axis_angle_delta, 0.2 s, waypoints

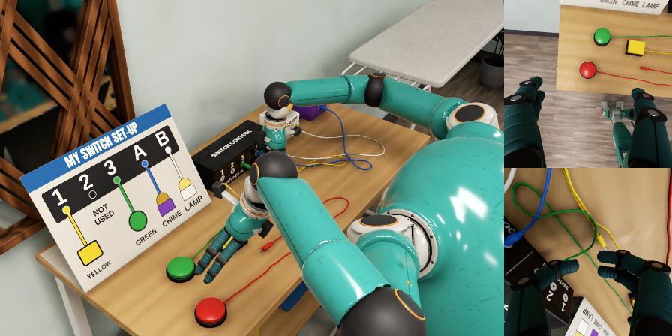R 550 -85 845, 4 8 -100, -91 43 0, 24, tips 0 -21 130, 12 20 130, -12 20 131. L 327 351 1024, 40 1 -92, 1 -100 -1, 126, tips 0 75 145, 12 -74 147, -12 -74 147. Base. Camera -131 873 1725, 49 -63 -60, -79 -61 -1

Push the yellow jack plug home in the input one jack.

right position: -1.1 0.1 -0.3; rotation: 0.03 0.02 1.00 15.5; thumb: 0.0 0.0 0.0; index: 0.0 0.0 0.0; middle: 0.0 0.0 0.1
left position: 0.0 0.0 0.0
base: 0.0 0.0 0.0
